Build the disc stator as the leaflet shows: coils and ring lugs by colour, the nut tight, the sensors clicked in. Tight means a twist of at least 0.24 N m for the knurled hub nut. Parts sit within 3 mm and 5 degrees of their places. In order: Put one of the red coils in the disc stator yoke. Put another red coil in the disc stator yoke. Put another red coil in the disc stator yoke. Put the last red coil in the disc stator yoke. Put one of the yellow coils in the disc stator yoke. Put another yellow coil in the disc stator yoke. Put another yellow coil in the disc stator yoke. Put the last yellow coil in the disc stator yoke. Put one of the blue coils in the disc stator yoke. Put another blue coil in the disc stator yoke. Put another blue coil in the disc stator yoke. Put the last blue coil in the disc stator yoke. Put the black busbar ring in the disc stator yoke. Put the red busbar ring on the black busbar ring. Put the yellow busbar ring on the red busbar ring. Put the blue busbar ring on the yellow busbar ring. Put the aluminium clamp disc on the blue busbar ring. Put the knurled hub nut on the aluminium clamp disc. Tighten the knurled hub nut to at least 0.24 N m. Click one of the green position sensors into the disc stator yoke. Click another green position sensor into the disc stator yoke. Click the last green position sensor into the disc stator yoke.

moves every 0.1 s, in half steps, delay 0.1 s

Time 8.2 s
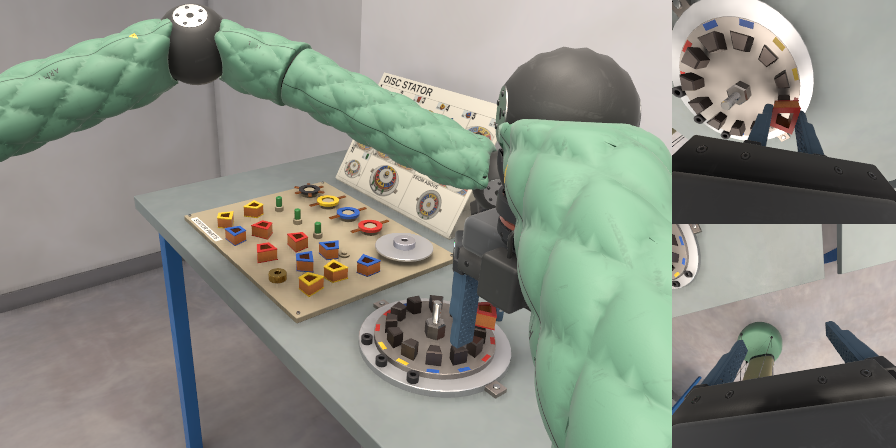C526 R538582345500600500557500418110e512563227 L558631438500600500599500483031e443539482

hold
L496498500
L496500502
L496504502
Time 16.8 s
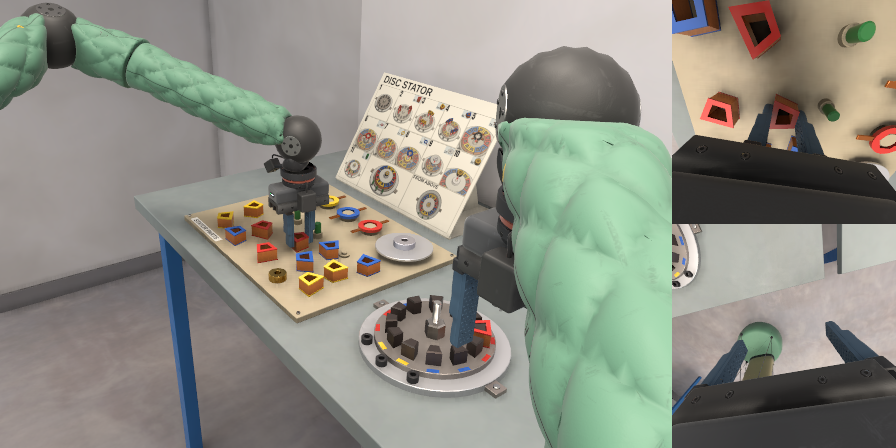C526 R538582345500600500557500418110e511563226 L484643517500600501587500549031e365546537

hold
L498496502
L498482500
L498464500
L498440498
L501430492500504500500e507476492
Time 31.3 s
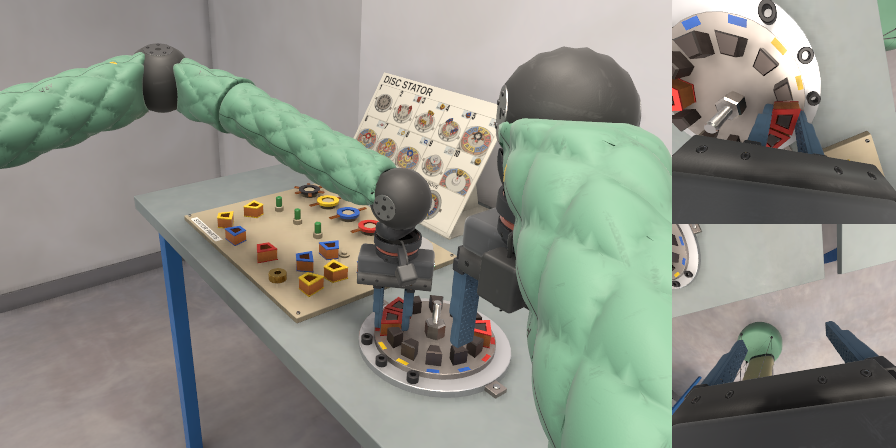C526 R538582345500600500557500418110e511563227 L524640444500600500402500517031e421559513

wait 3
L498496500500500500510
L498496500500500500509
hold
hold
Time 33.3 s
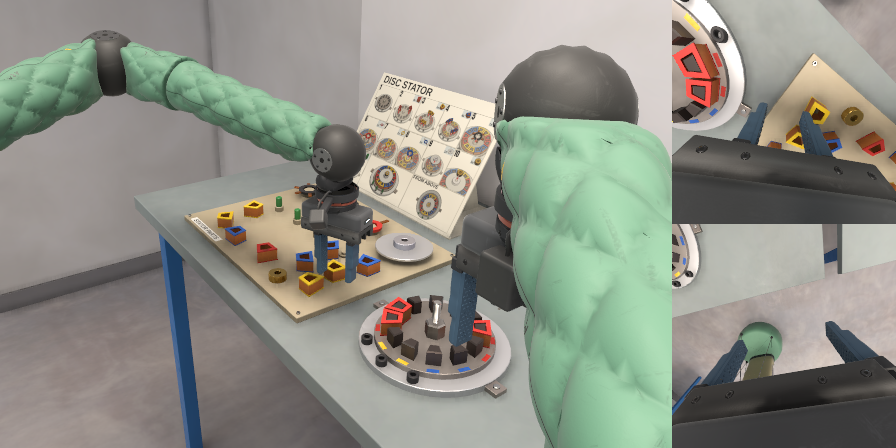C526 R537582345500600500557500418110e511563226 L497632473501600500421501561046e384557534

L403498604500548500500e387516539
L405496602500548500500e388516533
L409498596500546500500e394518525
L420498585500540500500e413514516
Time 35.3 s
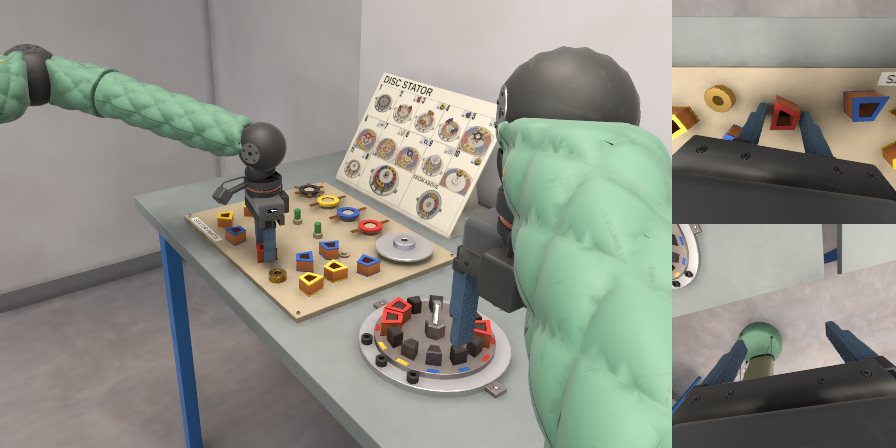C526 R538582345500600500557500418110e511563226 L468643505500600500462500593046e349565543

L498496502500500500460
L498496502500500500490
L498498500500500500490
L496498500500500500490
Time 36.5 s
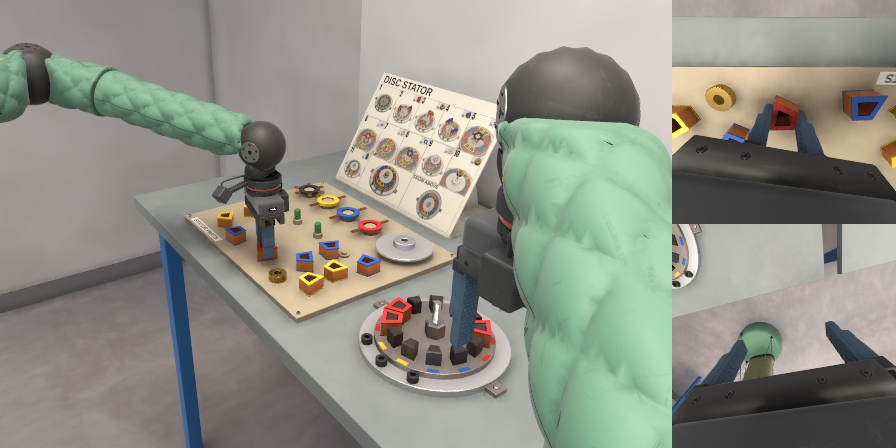C526 R538583345500600500557500418110e511563226 L468641505500600500462500593031e349565543

L509402491500498500500e514466495
L536400466500494500500e549460489
L566418440500490500500e594462480
L589452420500486500500e620472474
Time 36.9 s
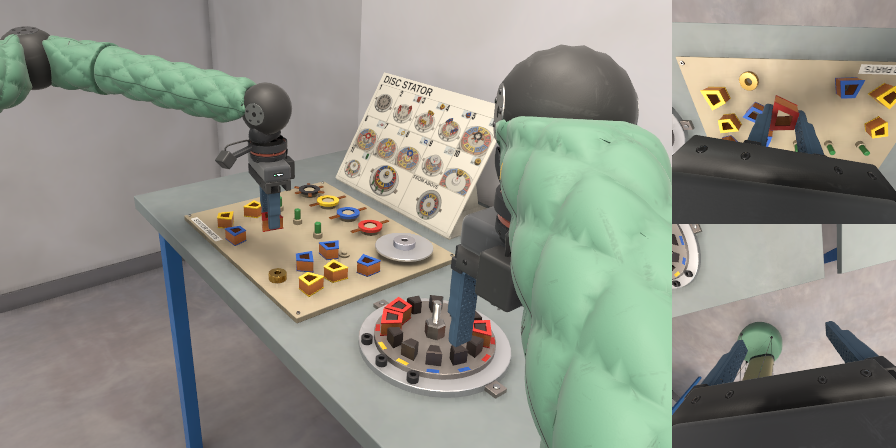C526 R537582345500600500557500418110e511563226 L475621498500600500458500591031e357554541

L600480412500484500500e632484467
L602496409500482500500e637494461
L602498409500482498500e633496455
L598496412500484498500e628496448
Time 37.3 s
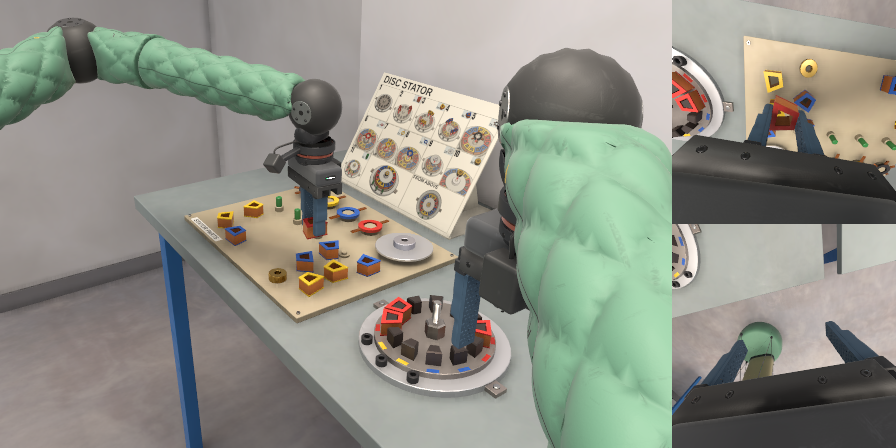C526 R538583345500600500557500418110e511563227 L497619480499600500447499585031e383551533

L598494410500484498500e628498440
L600496410500484498500e627502434
L602496409500484498500e623506428
L602496409500482498500e624510420
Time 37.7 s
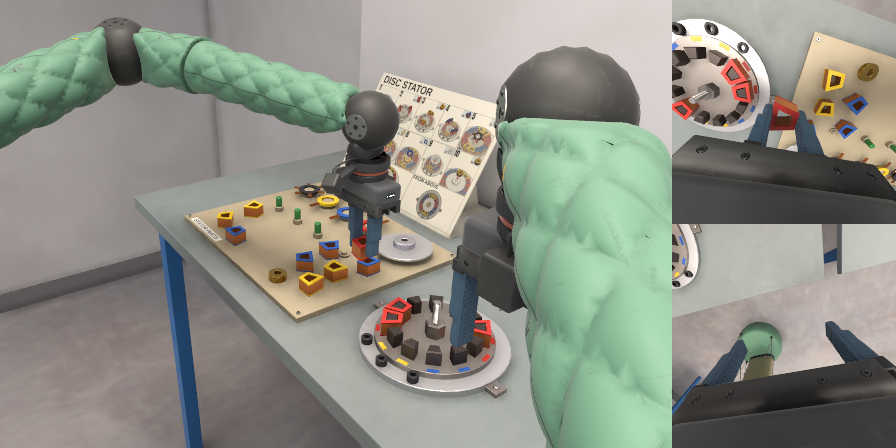C526 R538582345500600500557500418110e511563227 L519618461499600500438499578031e408549520

L600498412500482498500e616510415
L600498412500484498500e614512407
L598500412500484498500e607514403
L594508414500484498500e605526399
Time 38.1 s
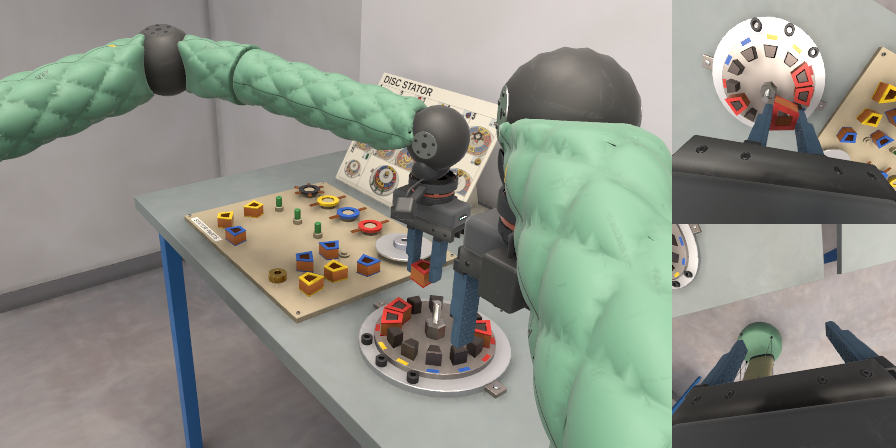C526 R538583345500600500557500418110e511563227 L541619442499600500428499570031e430550502

L583522425500486498500e590532406
L555548452500490498500e565542432
L526566478500494498500e541550461
L506556498e521542481
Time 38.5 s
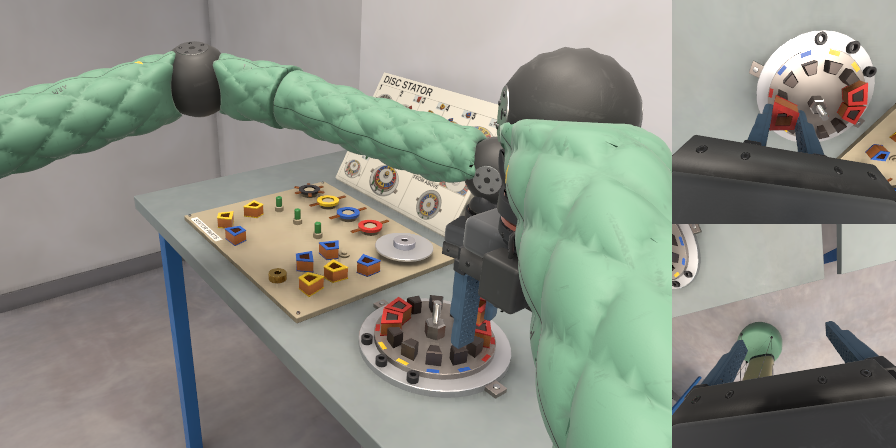C526 R538583345500600500557500418110e512563227 L554628430500600500423499564031e442556490

L498534502
L496510502
L496502500
hold
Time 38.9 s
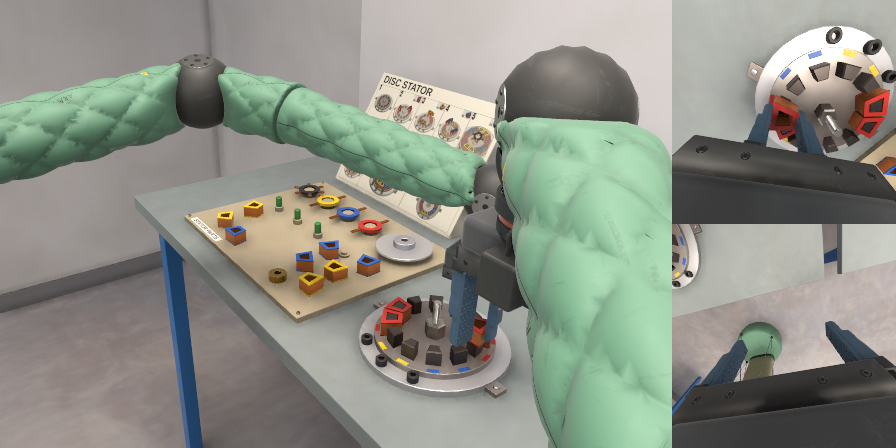C526 R538582345500600500557500418110e512563227 L554633430500600500423500564031e443558490

hold
hold
hold
hold
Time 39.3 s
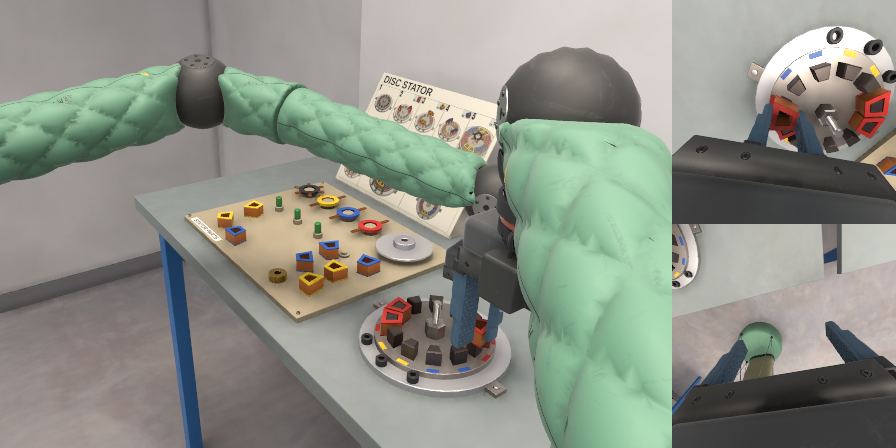C526 R538582345500600500557500418110e512563227 L554633430500600500423500564031e443558490

L496494502
hold
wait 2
L498498502
L498502502
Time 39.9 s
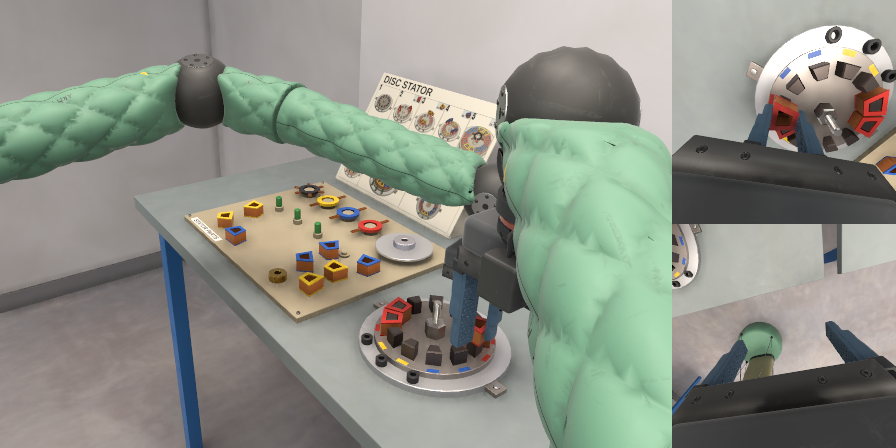C526 R538582345500600500557500418110e512563227 L554633430500600500423500564031e443558490

L496506502
L496506500
L496506500
L498508500
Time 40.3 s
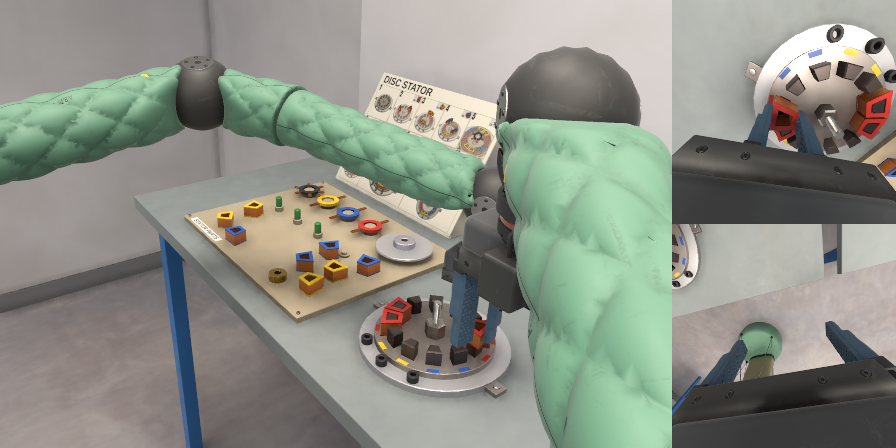C526 R538582345500600500557500418110e512563227 L554635431500600500423500564031e443560490

L498508502
L498508502
L498508502
L498508502
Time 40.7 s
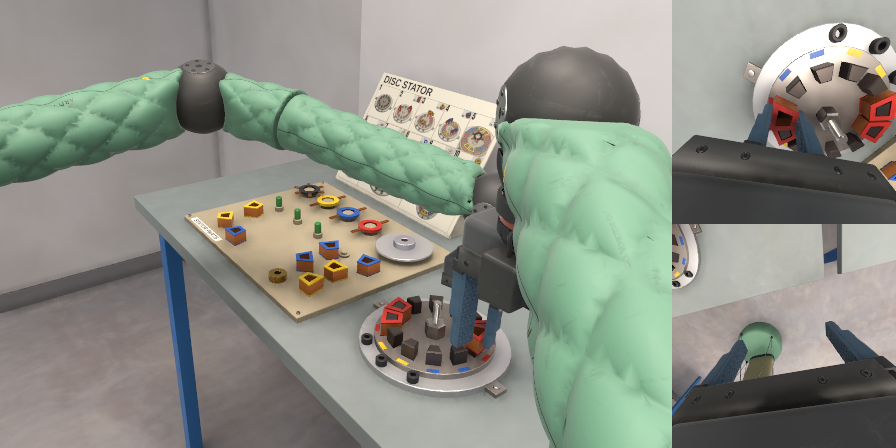C526 R538582345500600500557500418110e512563227 L554637431500600500423500564031e443561490

L498508500
L498506500
L498506502
L498506502
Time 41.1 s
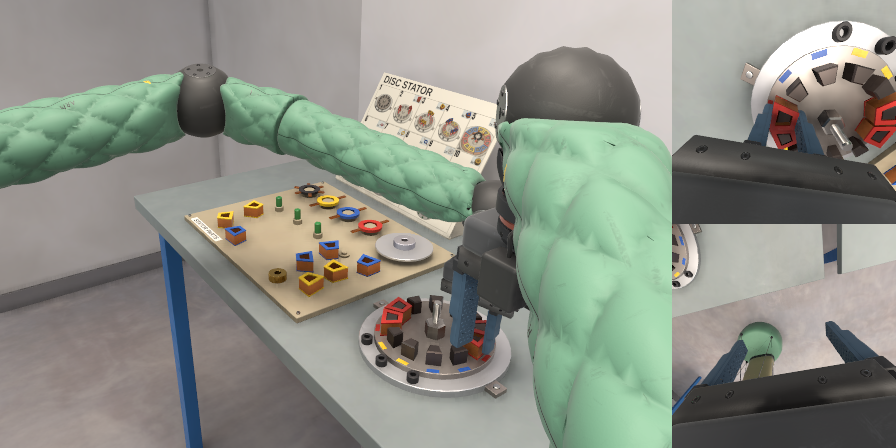C526 R538582345500600500557500418110e512563227 L554640431500600500423500564031e443563490

L498506502
hold
hold
hold
L498496500
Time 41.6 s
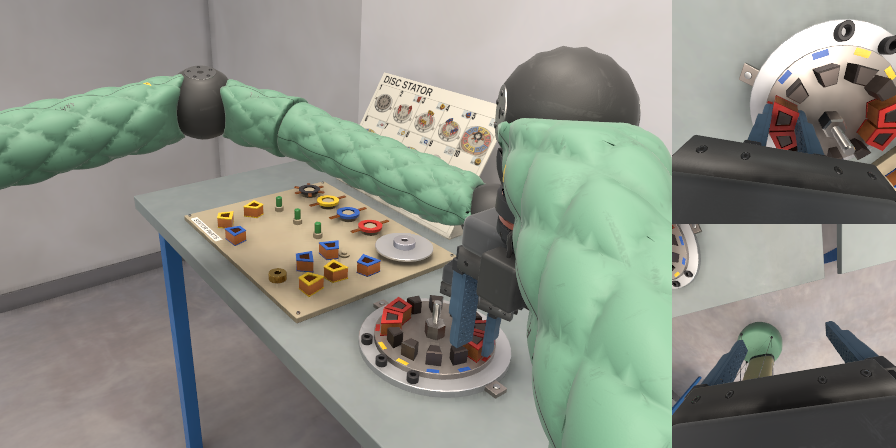C526 R538582345500600500557500418110e512563227 L554640431500600500423500564031e443563490

hold
hold
hold
R496496500 L496496500
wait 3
L496496500500500500510
L498496500500500500509
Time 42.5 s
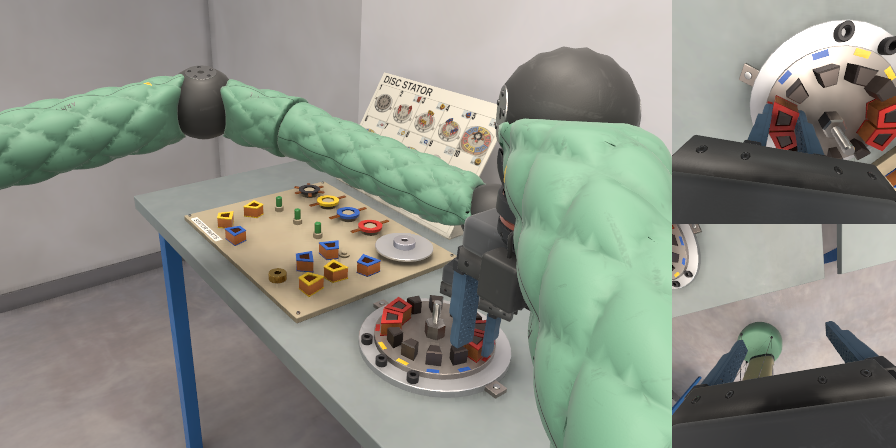C526 R538582345500600500557500418110e512563227 L554640431500600500423500564031e443563490

hold
hold
L496494502
L496482502
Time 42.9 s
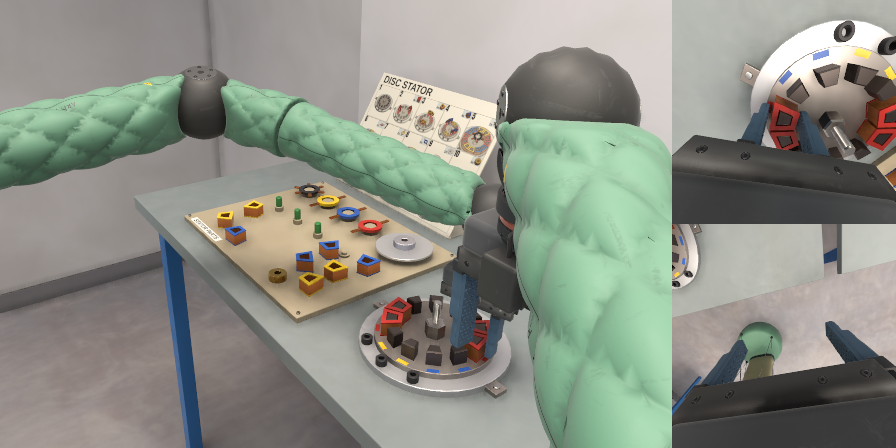C526 R538582345500600500557500418110e512563227 L554640431500600500423500564040e443563490

L498462502
L498426502
L491404507500500500506e498464494
L470412532e479464519
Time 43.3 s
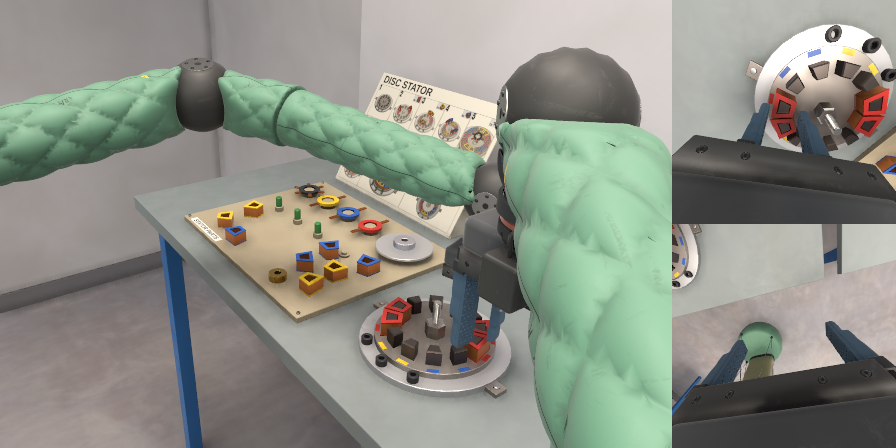C526 R538583345500600500557500418110e512563227 L554628431500600500423500564041e442557491

L448440563500498500500e457474545
L430472590498496500500e440490566
L419490603498494500500e431502574
L413498610500494500500e421504577
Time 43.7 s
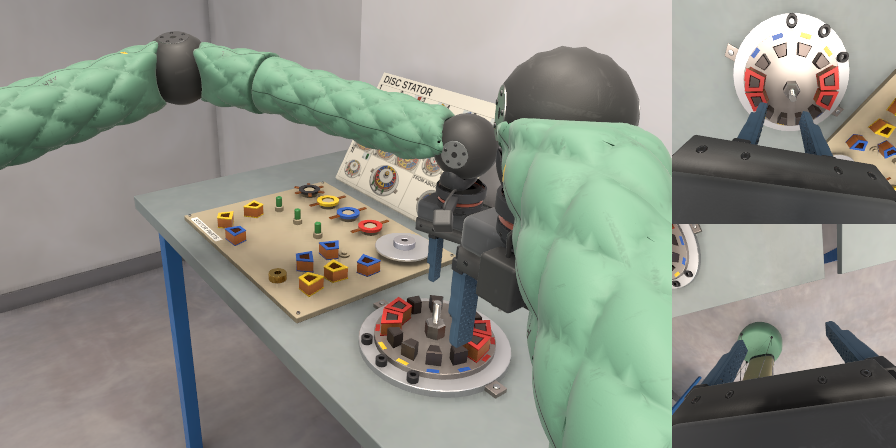C526 R537582345500600500557500418110e512563227 L541620448500600500422500562046e427551505

L411498610500494502500e417506573
L413498606500496502500e415506567
L413498608500496500500e412510564
L413496610500494500500e412510558
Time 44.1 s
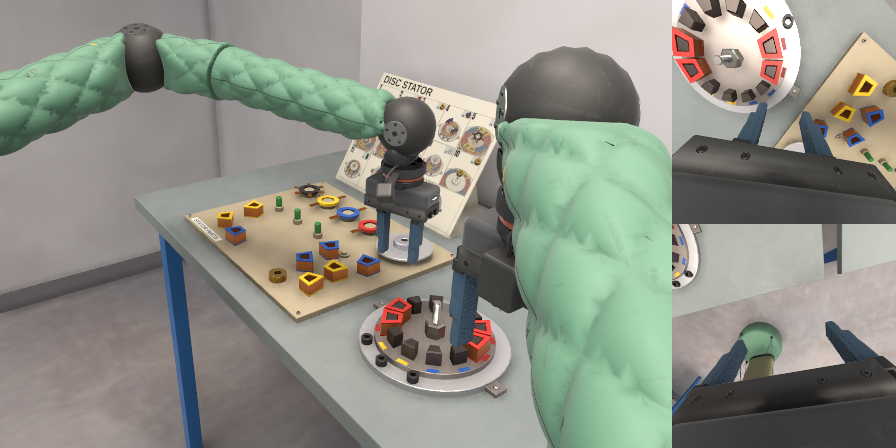C526 R538582345500600500557500418110e511563227 L523620470501600500420500559046e406551522

L413498608500494502500e412512552
L413498608500494502500e413510546
L415498607500494500500e411512542
L413498608500494500500e409514538
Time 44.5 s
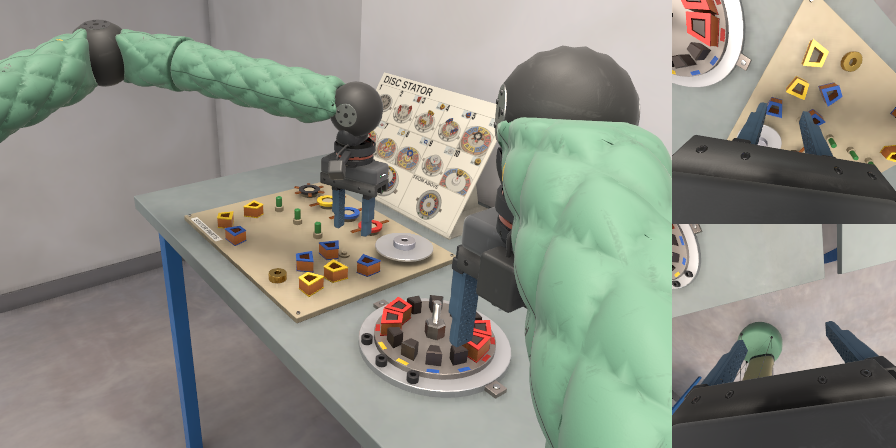C526 R538582345500600500557500418110e511563226 L505620493500600500417500556046e384552533

L413496608e410516534
L413496608500496500500e414516528
L413496608500494500500e412514524
L415498607500494502500e419514519
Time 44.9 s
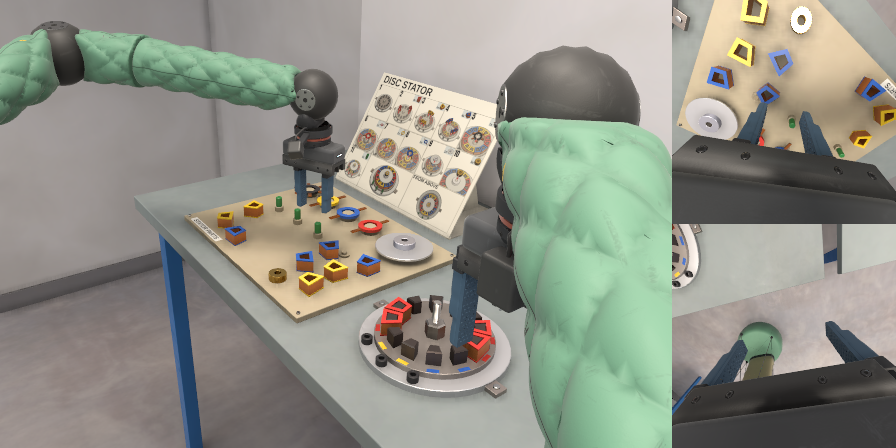C526 R537582345500600500557500418110e511563226 L487620516501600500415501553046e362554540

L413498610500494502500e417518517
L413506608500494500500e421518513
L413518610502494500500e421524511
L413540608502496500500e431530508
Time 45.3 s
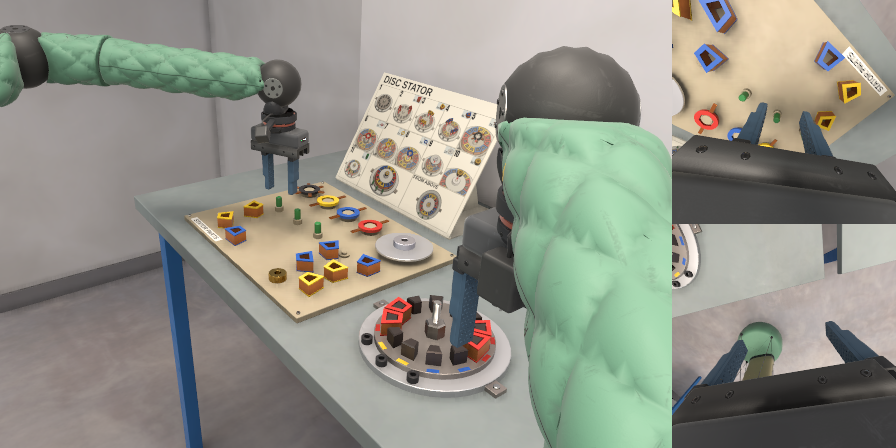C526 R538582345500600500557500418110e511563226 L469622539500600500413500549046e342557543

L419556599500496500500e439536506
L443550568e466530504
L467530538502498500500e488514501
L487514515
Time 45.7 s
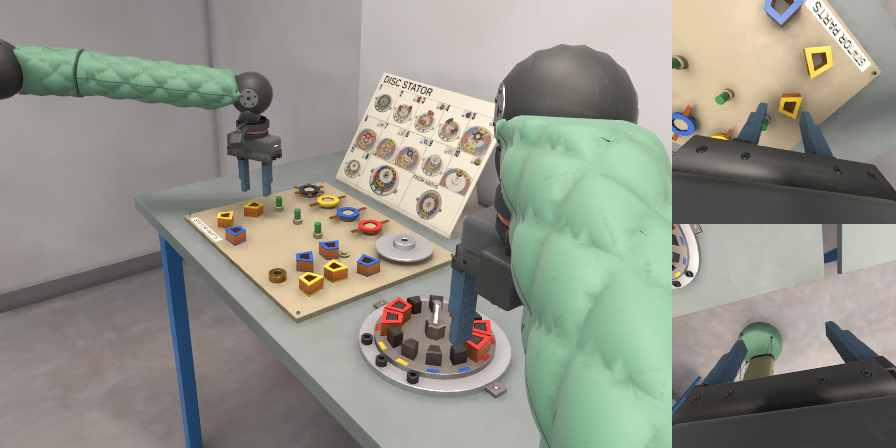C526 R537582345500600500557500418110e511563226 L457632554500600500412500547046e331563544

hold
L500494498500500500500
hold
hold
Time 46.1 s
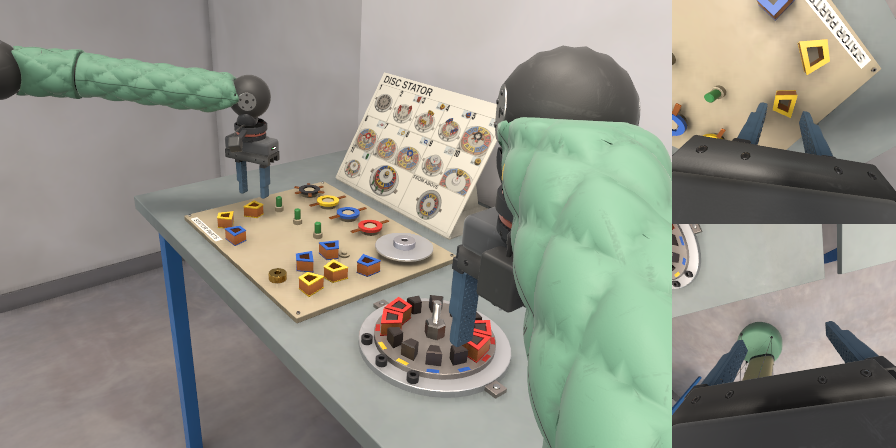C526 R538582345500600500557500418110e511563226 L456632555500600500412500547046e330563544

L498498498
L498504498
L498522498
L498538498
L498542500
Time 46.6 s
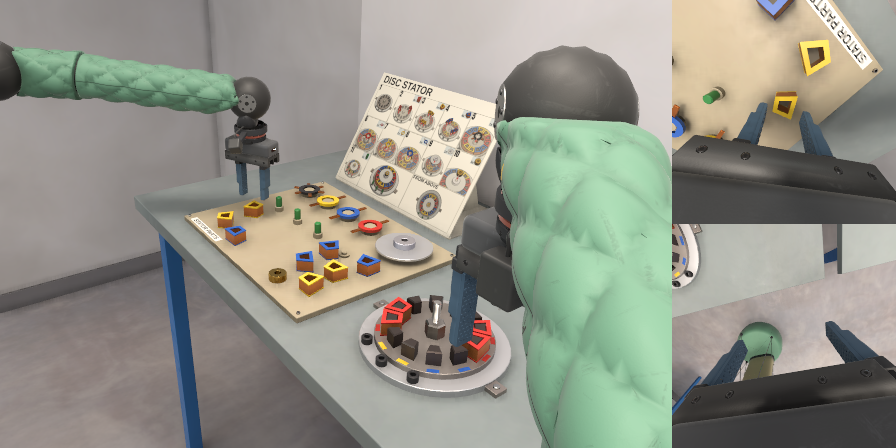C526 R537582345500600500557500418110e511563226 L456636555500600500412500547046e331565544

L498532500
L498520498
L498508498500498500460
L498500500500498500460
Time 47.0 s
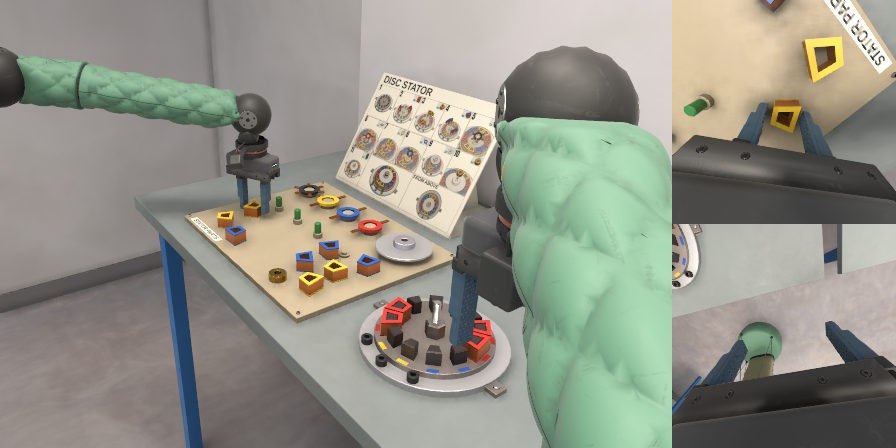C526 R538582345500600500557500418110e511563226 L456642555500600500412500547046e331567544

L498498500500500500460
L498498500500500500468
hold
hold
hold
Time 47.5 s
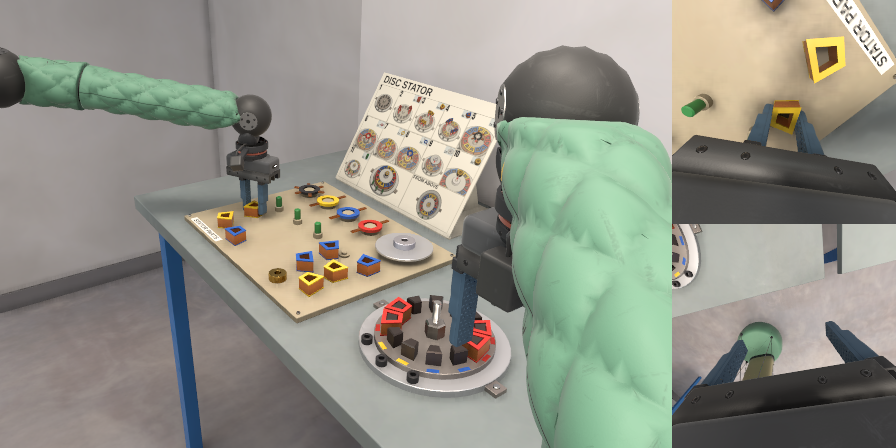C526 R538582345500600500557500418110e511563226 L456643555500600500411500546031e332567544

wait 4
L498498496
hold
hold
L498496498
L498482498
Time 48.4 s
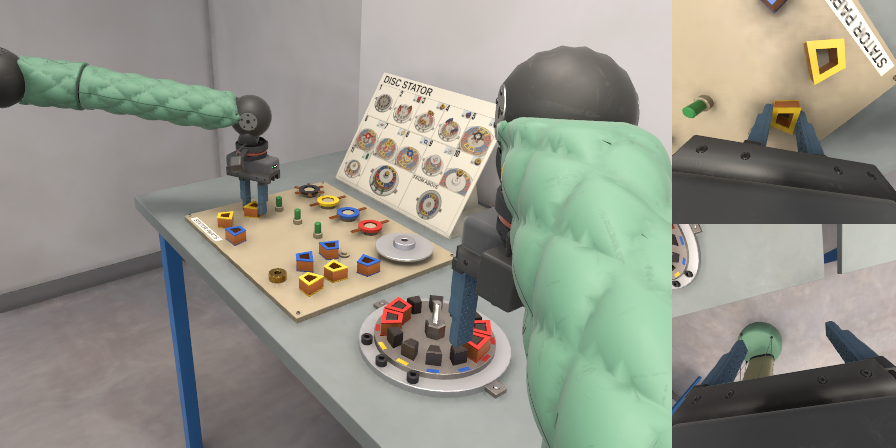C526 R538582345500600500557500418110e511563226 L456643554500600500411500546031e332567544

L500462498e512484499
L500440498
L503430492
L516450467500494500500
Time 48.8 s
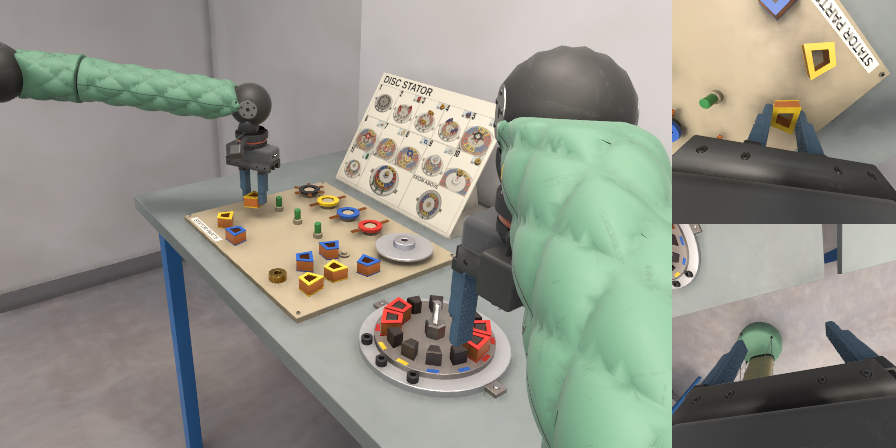C526 R537582345500600500557500418110e511563226 L457633554500600500411500546031e331563544

L536478436500488500500e550486499
L552496405500482500500e568488498
L562496388500478500500e578492497
L566498378500476500500e591494494
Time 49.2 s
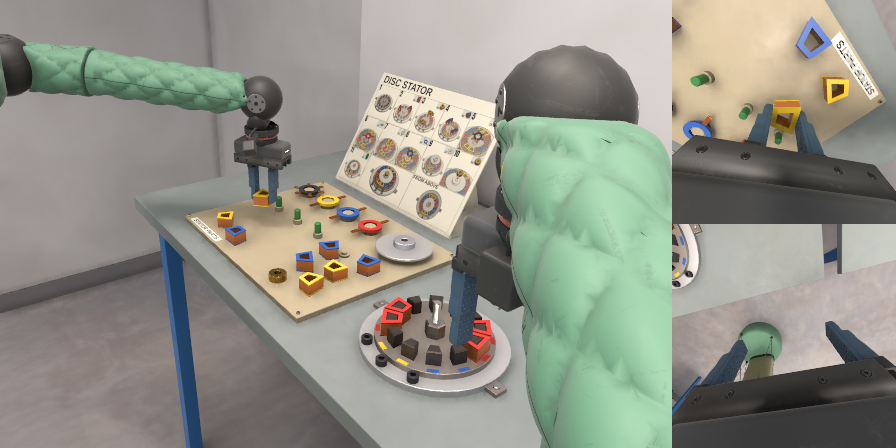C526 R538582345500600500557500418110e511563226 L467630536500600500406500535031e341560543

L566496380500476500500e595490490
L566496378498476500500e599490486
L566496378498476498500e603492483
L566498380500476498500e604494479
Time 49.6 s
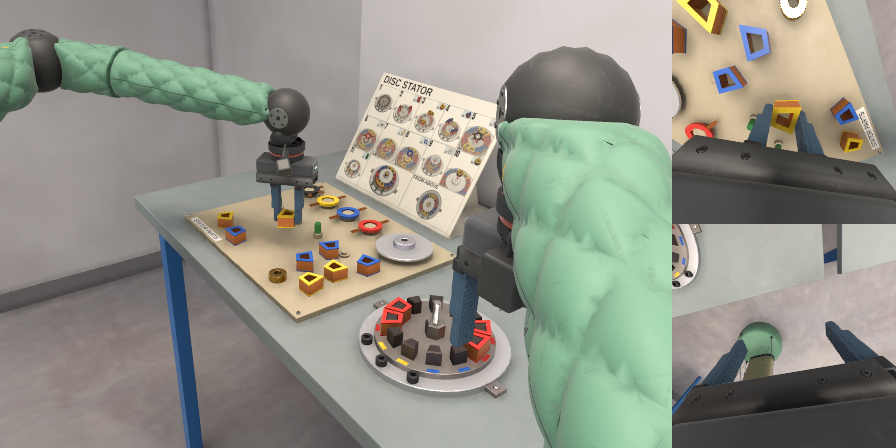C526 R538582345500600500557500418110e511563226 L482630511500600500402500518031e359557541

L566498380500476500500e610494473
L566496380500476500500e612494467
L566496382500476500500e611496463
L564496382498476498500e611496457
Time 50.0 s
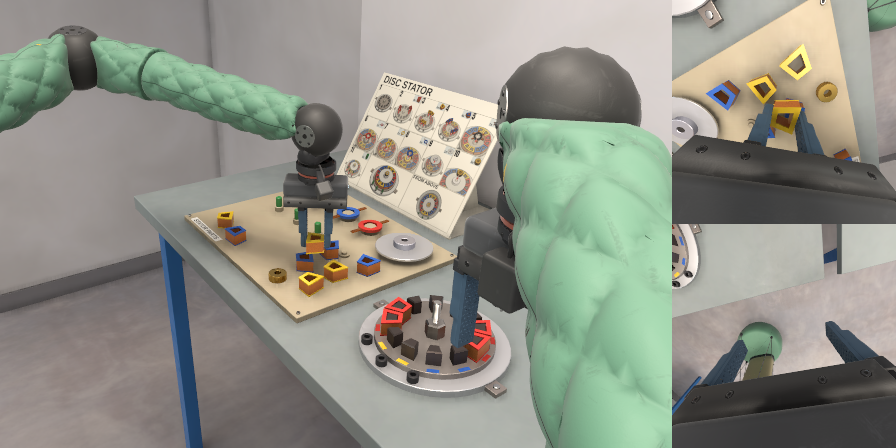C526 R538583345500600500557500418110e511563226 L496630486499600501400499500031e381555535

L566496380498476498500e611494451
L564496382500476500500e612498445
L564496380500478500500e612502439
L566496380500476498500e611500433
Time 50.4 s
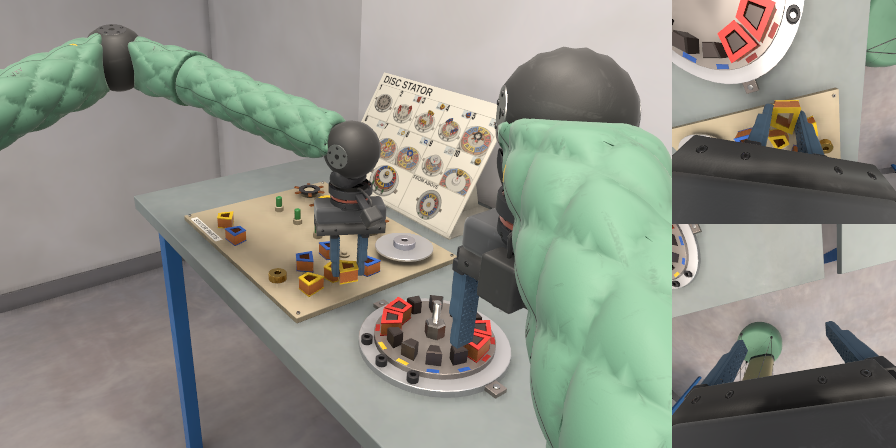C526 R538582345500600500557500418110e511563227 L511630461499600500401499483031e403553524

L564496382500476498500e609502427
L557496396500480500500e597508430
L550500407498482500500e587514434
L530508442498488498500e555512456
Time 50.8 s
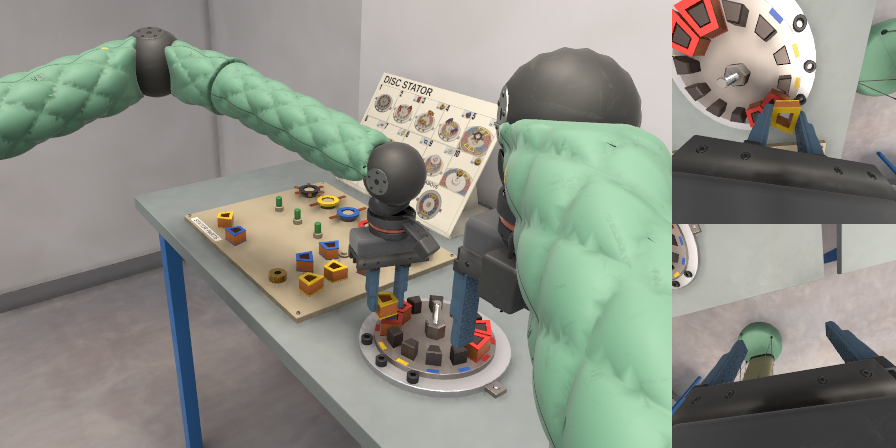C526 R538583345500600500557500418110e511563227 L524631438499600500405499468031e422552510

L512516477e530518478
hold
L496502502500500500500
hold
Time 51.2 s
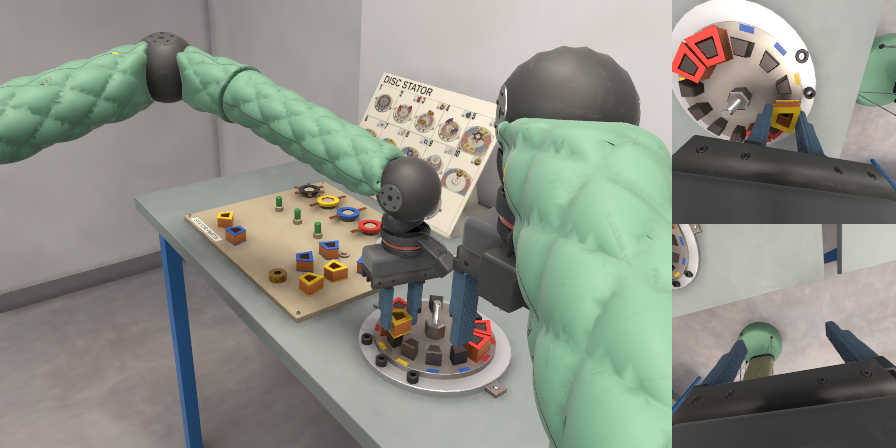C526 R537582345500600500557500418110e512563227 L525633435500600500406500466031e424553508

hold
hold
L496498502
L496500504
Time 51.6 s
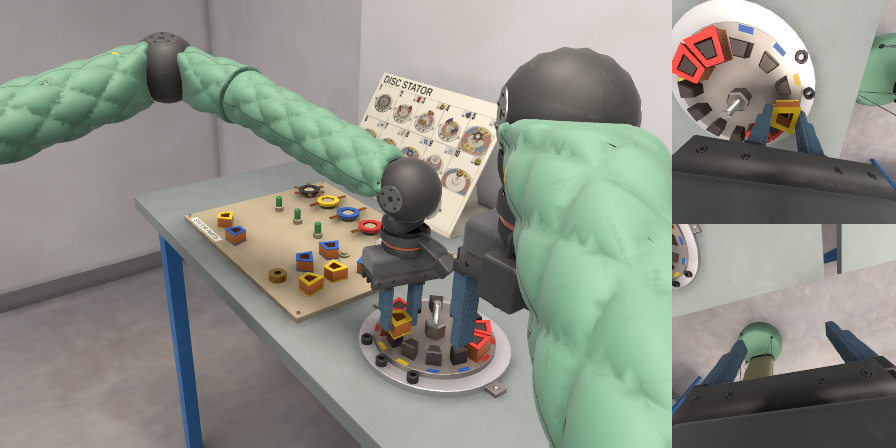C526 R538583345500600500557500418110e511563227 L525633435500600500406500466031e425553508

L496504504
L496506502
L496508500
L498508500
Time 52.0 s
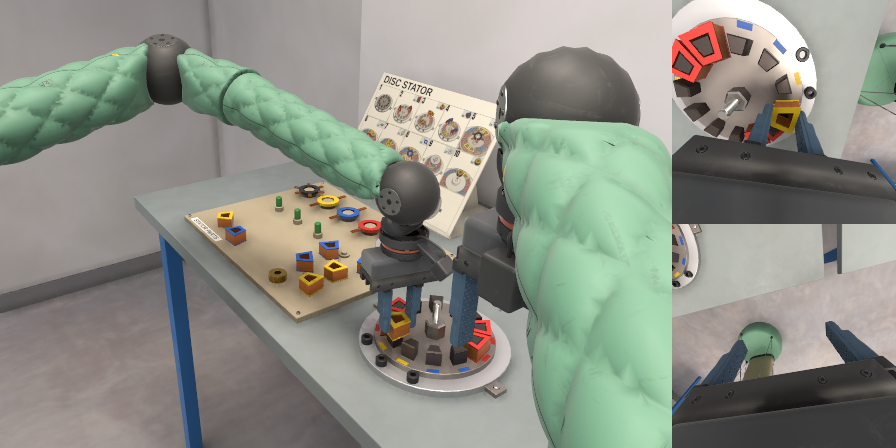C526 R538582345500600500557500418110e512563227 L525635435500600500406500466031e425554509

L498510498
L498514498
L498514498
L498508498
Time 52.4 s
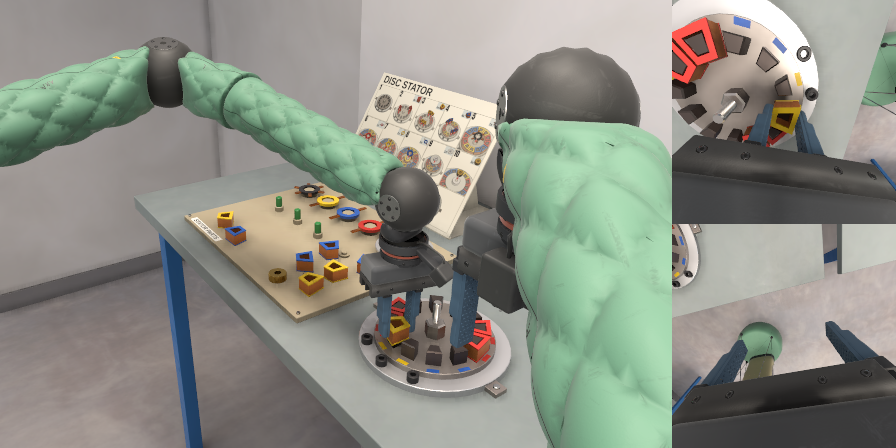C526 R538583345500600500557500418110e512563227 L525638435499600500406499465031e425556508

L498508498
L498508498
L498510498
L498508498
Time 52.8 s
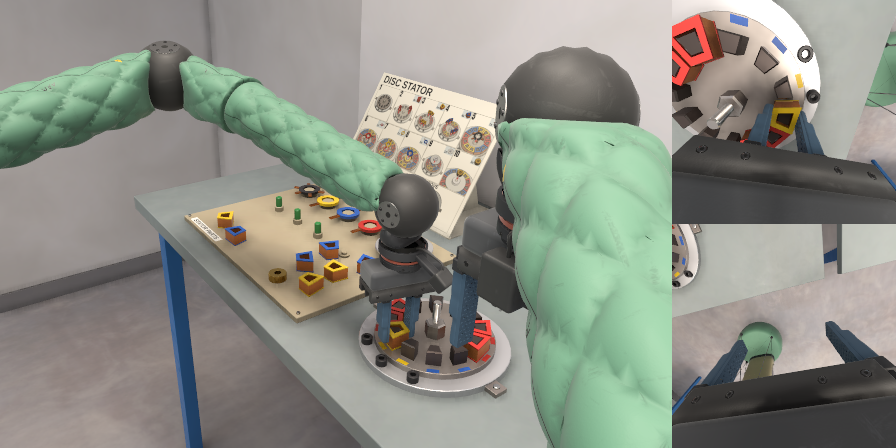C526 R538582345500600500557500418110e511563227 L525640435500600500406500466031e425557509

L498504498
hold
hold
L498496500
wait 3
L496496500
hold
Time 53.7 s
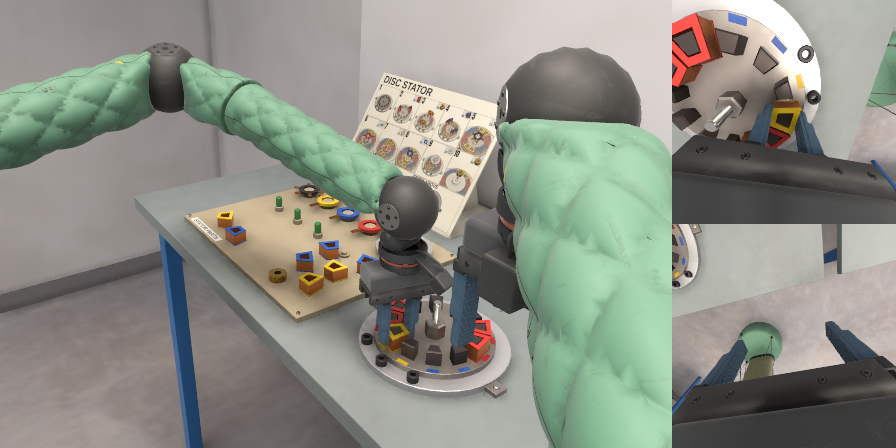C526 R538582345500600500557500418110e511563227 L525640435500600500406500466031e425557509

hold
hold
L498496500500500500510
L498496500500500500509
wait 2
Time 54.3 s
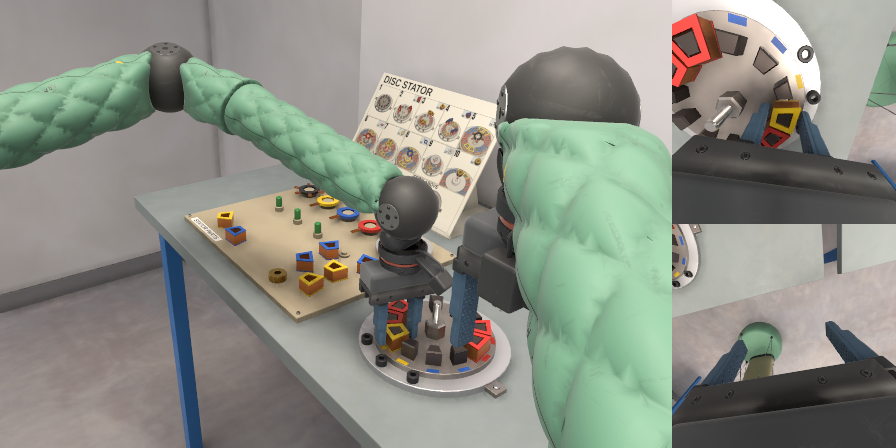C526 R538582345500600500557500418110e511563227 L525640435500600500406500466040e425557509

L498494502
L498482500
L498468498
L496460500
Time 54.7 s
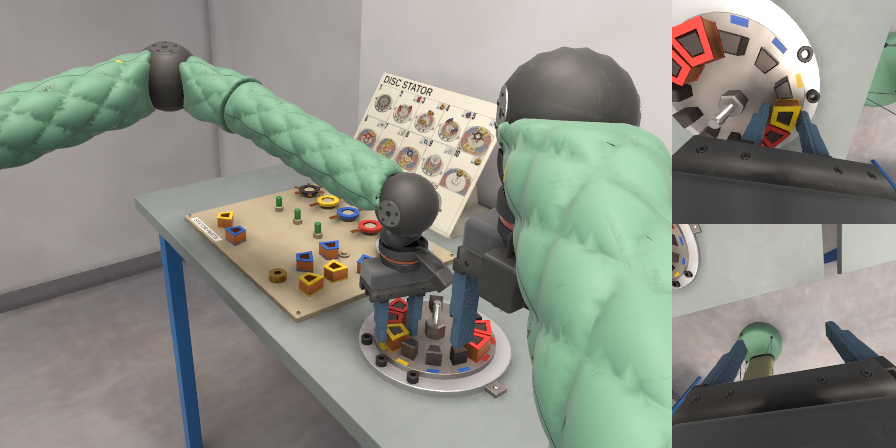C526 R538582345500600500557500418110e512563227 L525637435500600500406500466040e425556509

L489460507500500498506
L472474534500502498500e477494519
L450488563500504500500e453500539
L430498588500506500500e430506556
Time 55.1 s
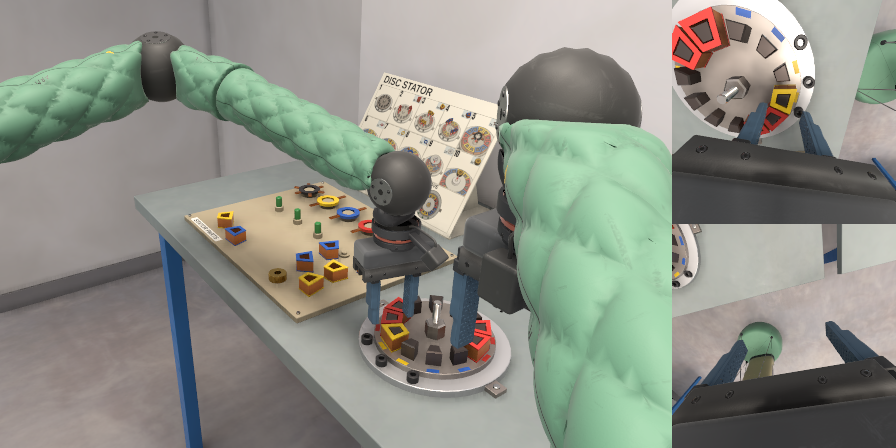C526 R538583345500600500557500418110e512563227 L520632442500600500406500467046e417553514

L417498601500508500500e414508562
L411498610500510500500e402510564
L413496608500510502500e402512558
L415496605500508502500e400510552
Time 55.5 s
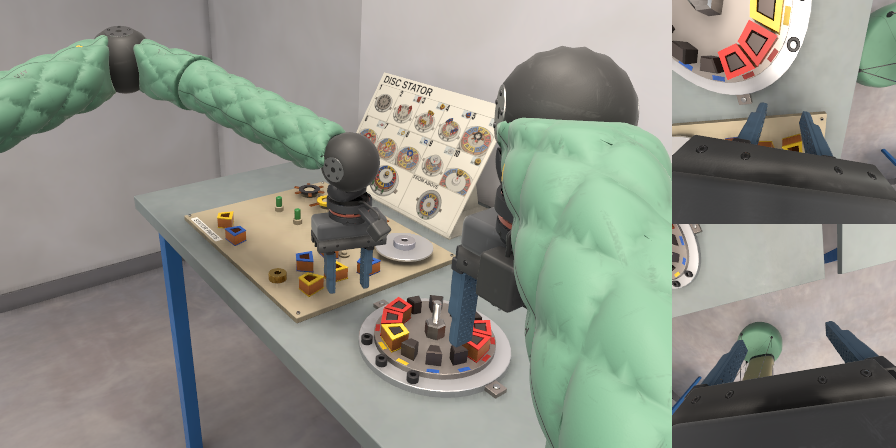C526 R537582345500600500557500418110e511563227 L502632464500600500404500473046e395554528

L415498607500508500500e397510547
L413498608500508500500e393514543
L413498610500510502500e393514537
L411498610500510502500e394516531
